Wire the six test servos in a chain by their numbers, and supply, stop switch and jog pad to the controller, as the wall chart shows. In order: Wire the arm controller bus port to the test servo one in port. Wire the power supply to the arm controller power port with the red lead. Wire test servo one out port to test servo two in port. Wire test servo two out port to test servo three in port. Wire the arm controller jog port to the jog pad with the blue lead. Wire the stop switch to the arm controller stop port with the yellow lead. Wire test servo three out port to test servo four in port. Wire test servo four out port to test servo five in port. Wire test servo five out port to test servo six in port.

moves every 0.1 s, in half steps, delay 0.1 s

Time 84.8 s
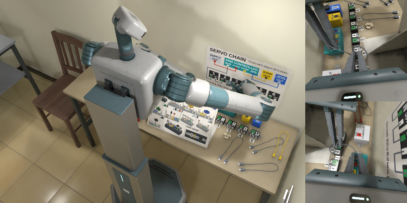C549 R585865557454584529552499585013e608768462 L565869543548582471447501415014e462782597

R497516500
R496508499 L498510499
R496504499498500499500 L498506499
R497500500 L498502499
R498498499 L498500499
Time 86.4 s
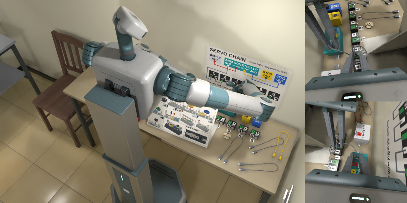C549 R585865556454584528552500585022e608768462 L565870543548583470447500415023e461782597

R515460489 L478460510
R521438484500500500505e518462481 L473440517500498500500
R527416481 L469422524502494501500
R525398479502500501513 L473410529503488503500
R519386477500502503500 L480402536502480504500
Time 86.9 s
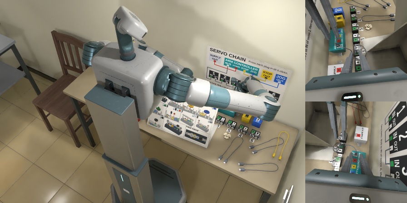C549 R589854554454584528552499585040e611762458 L561859547548583472449501414023e457778603

R508388478502502504513 L492402540503472505500e494454532
R498398477502502504500 L505400544502464507500
R490420478502502504506 L512406544504460508503
R487444478502502504500 L510416545502456510500
R487466484 L497432541503456513500
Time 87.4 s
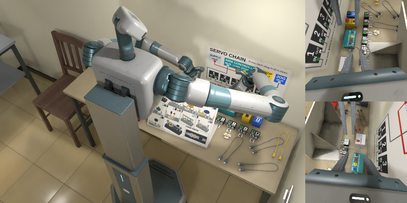C549 R591832549453583530554500584059e614751448 L561838556549586486471501404026e455769610

R489482491 L477450540503454513500
L454472537503454513500
R494496498 L431494533501456514500
R496498499 L415510530498456514500e468510510
L403520526497456516503
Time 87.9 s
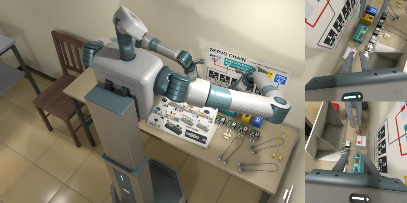C549 R589829547452582531554500584059e614749445 L553830565542591503505501400026e456766611

L399526525497456516500
L396528525496456517500
L397528523496456517500
L398528522493458518500e452520507
L398526522493458518500
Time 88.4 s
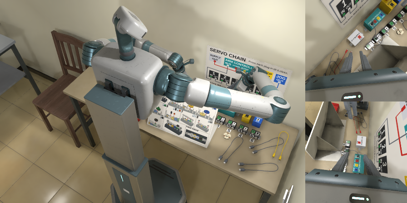C549 R589829547452582531554500584059e614749445 L532836570528595512538500407029e445771613

L397526523490458518500
L397526521490458518503
L398528522489458517500
L399526517487458515500
L399526517486458514500e424514504
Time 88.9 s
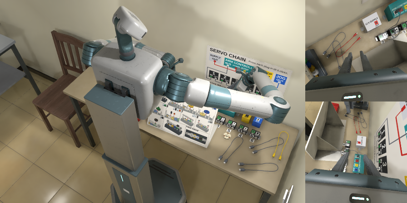C549 R589829547452582531554500584059e614749445 L508843576511599510568500426032e429777615

L399526517487456513500e421510504
L399526517485458511500
L401526516485458511500
L402524517483458511500
L403524516481458510503
